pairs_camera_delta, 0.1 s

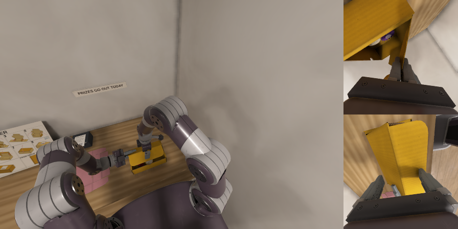R -166 221 724, -16 68 72, 35 72 -60, 94. L -251 250 762, 72 -13 68, -20 -98 2, 9. Base. Camera 859, 0 -71 -71

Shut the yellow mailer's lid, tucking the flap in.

R: position x=-5 y=+6 z=+24 rotation rx=+0.4 ry=-0.2 rz=+0.4 grip=-1 | L: position x=+0 y=-1 z=+0 rotation rx=-0.6 ry=+0.0 rz=-0.3 grip=-9 | base forward=+0 left=+0 turn_left=+0.0
